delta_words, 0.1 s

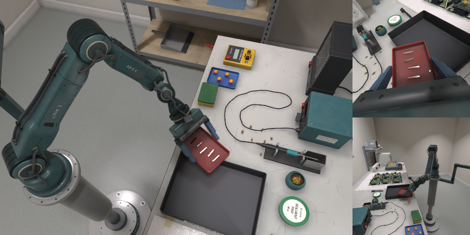R 36 805 355, 51 67 -54, -73 0 -69, 99. Camera 892, -6 86 50, 100 7 0

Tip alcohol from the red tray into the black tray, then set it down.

R left 4 near 40 tipaway 0 close 4
